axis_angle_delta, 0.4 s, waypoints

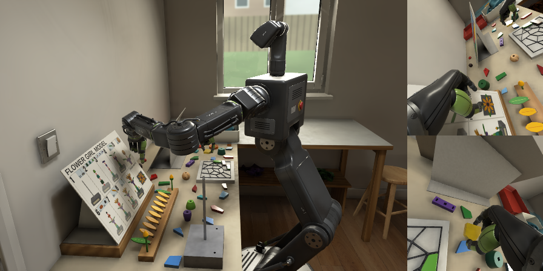R 463 -117 835, 0 1 -100, 100 3 0, 24, tips 15 20 125, 15 73 126, 6 44 67, -10 41 59, -21 41 53. L 459 384 960, 0 0 -100, -68 73 0, 17, tips 15 -24 124, 15 -70 125, 7 -44 74, -9 -40 66, -21 -39 59. Base. Camera -433 1173 1438, 55 -77 -31, -82 -58 -2

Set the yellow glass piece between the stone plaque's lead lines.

right position: -2.3 3.3 -0.5; rotation: -0.02 0.02 -1.00 30.5; gripper: 1.0; thumb: 0.2 0.7 -0.1; index: 0.0 -0.6 -0.1; middle: 0.0 0.0 -0.1; ring: 0.0 0.0 0.0; little: 0.1 0.0 0.0
left position: 0.0 0.0 0.0; rotation: -0.57 0.82 0.02 0.8; thumb: 0.0 0.0 0.0; index: 0.0 0.0 0.0; middle: 0.0 0.0 0.0; ring: 0.0 0.0 0.0; little: 0.0 0.0 0.0
base: 0.0 0.0 0.0
